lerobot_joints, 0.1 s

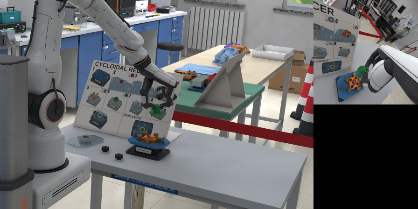R joints 12 1 124 -52 33 60, 567 -166 1016, 2 0 -100, 69 -72 2, 8, tips 24 44 154, 26 84 157, 9 63 89, -14 60 80, -31 59 72. Torso joints 536. Base. Camera -1169 -852 1565, 89 36 -27, 39 -92 7
{"j1.pos": 12.2, "j2.pos": 0.9, "j3.pos": 124.3, "j4.pos": -52.3, "j5.pos": 33.3, "j6.pos": 59.7, "grip.pos": 6, "thumb_x.pos": 24.0, "thumb_y.pos": 44.4, "thumb_z.pos": 154.3, "index_x.pos": 25.5, "index_y.pos": 83.6, "index_z.pos": 156.5, "middle_x.pos": 9.4, "middle_y.pos": 63.4, "middle_z.pos": 89.3, "ring_x.pos": -14.5, "ring_y.pos": 59.9, "ring_z.pos": 79.7, "little_x.pos": -31.1, "little_y.pos": 59.2, "little_z.pos": 72.2, "t1.pos": 535.9, "forward.pos": 0.0, "left.pos": 0.0, "turn_left.pos": 0.0}

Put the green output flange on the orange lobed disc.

{"j1.pos": 9.9, "j2.pos": 2.1, "j3.pos": 128.6, "j4.pos": -60.1, "j5.pos": 34.1, "j6.pos": 72.6, "grip.pos": 0, "thumb_x.pos": 25.4, "thumb_y.pos": 54.2, "thumb_z.pos": 150.9, "index_x.pos": 27.3, "index_y.pos": 73.8, "index_z.pos": 151.7, "middle_x.pos": 9.4, "middle_y.pos": 62.9, "middle_z.pos": 89.6, "ring_x.pos": -14.8, "ring_y.pos": 59.6, "ring_z.pos": 79.9, "little_x.pos": -30.3, "little_y.pos": 58.8, "little_z.pos": 72.3, "t1.pos": 535.9, "forward.pos": -0.1, "left.pos": 0.0, "turn_left.pos": 0.0}
